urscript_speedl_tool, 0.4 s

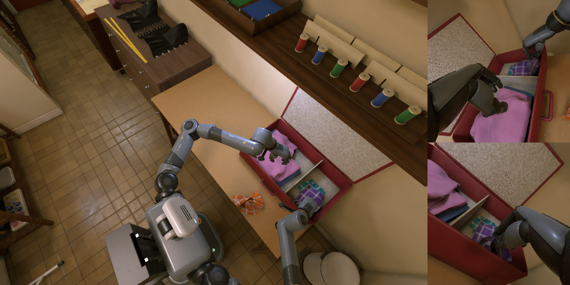R 475 1096 228, 25 95 19, 75 -31 58, 0, tips 16 40 125, 24 52 125, 6 50 125, -14 44 56. L 335 980 417, 9 100 -4, -99 10 14, 34, tips 17 -21 123, 26 -72 125, 6 -72 125, -13 -40 66. Base. Camera 1218, 0 88 47, 100 0 0

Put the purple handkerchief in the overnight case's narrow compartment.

speedl(in_tool([-0.008, 0.032, 0.040, 0.25, 0.01, -0.04]), a=5) # right
rq_move(255) # right
set_thumb([0.000, 0.000, -0.001]) # right
set_index([0.000, -0.001, 0.000]) # right
set_middle([0.000, 0.000, -0.001]) # right
set_ring([0.000, 0.000, 0.000]) # right
speedl(in_tool([0.000, 0.000, 0.000, 0.00, 0.00, 0.00]), a=5) # left
rq_move(164) # left
set_thumb([0.000, 0.000, 0.000]) # left
set_index([0.000, 0.000, 0.000]) # left
set_middle([0.000, 0.000, 0.000]) # left
set_ring([0.000, 0.000, 0.000]) # left
set_base([0.000, 0.000, 0.000])
